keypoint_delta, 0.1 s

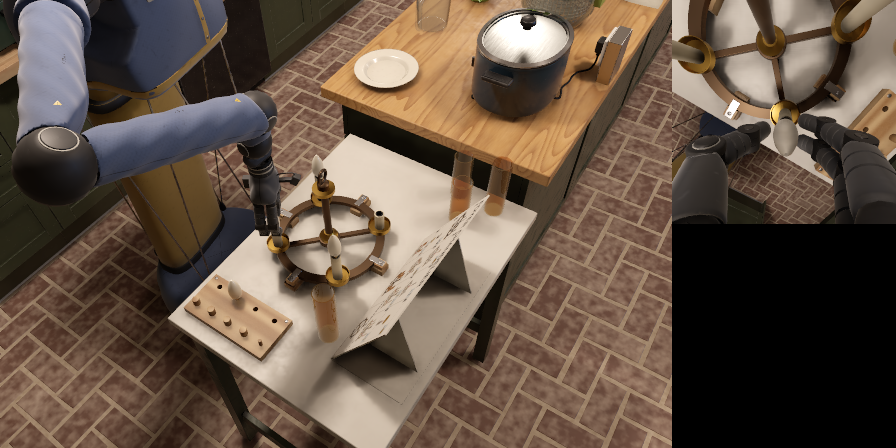R -231 1126 966, 1 100 0, -8 0 -100, 34, tips 0 -29 177, 15 27 178, -15 27 178. Base. Camera 1255, -5 77 64, 100 7 0

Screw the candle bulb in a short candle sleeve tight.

R499499501475501501523500498t500500500i500499500m500500500 B500500500
